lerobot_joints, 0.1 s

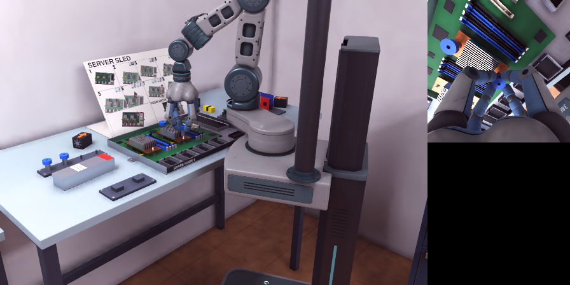R joints 43 -50 -14 147 0 47 -140, 388 -89 76, 1 0 -100, -83 55 0, 22, tips 0 -18 157, 19 0 157, 0 23 158, -21 0 157. Torso joints 581. Base. Camera -149 1161 584, 30 -87 -39, -95 -32 0
{"j1.pos": 43.4, "j2.pos": -50.1, "j3.pos": -13.7, "j4.pos": 146.7, "j5.pos": -0.2, "j6.pos": 46.6, "j7.pos": -139.8, "grip.pos": 14, "thumb_x.pos": 0.0, "thumb_y.pos": -18.3, "thumb_z.pos": 157.3, "index_x.pos": 19.5, "index_y.pos": 0.0, "index_z.pos": 157.3, "middle_x.pos": 0.0, "middle_y.pos": 22.6, "middle_z.pos": 157.7, "ring_x.pos": -21.4, "ring_y.pos": 0.0, "ring_z.pos": 156.7, "t1.pos": 581.4, "forward.pos": 0.0, "left.pos": 0.0, "turn_left.pos": 0.0}

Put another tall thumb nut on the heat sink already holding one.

{"j1.pos": 43.3, "j2.pos": -49.9, "j3.pos": -13.5, "j4.pos": 146.8, "j5.pos": -0.2, "j6.pos": 46.3, "j7.pos": -139.8, "grip.pos": 5, "thumb_x.pos": 0.0, "thumb_y.pos": -12.3, "thumb_z.pos": 154.3, "index_x.pos": 9.5, "index_y.pos": 2.0, "index_z.pos": 152.3, "middle_x.pos": 0.0, "middle_y.pos": 9.5, "middle_z.pos": 151.7, "ring_x.pos": -11.4, "ring_y.pos": 2.0, "ring_z.pos": 151.7, "t1.pos": 581.4, "forward.pos": 0.0, "left.pos": 0.0, "turn_left.pos": 0.0}
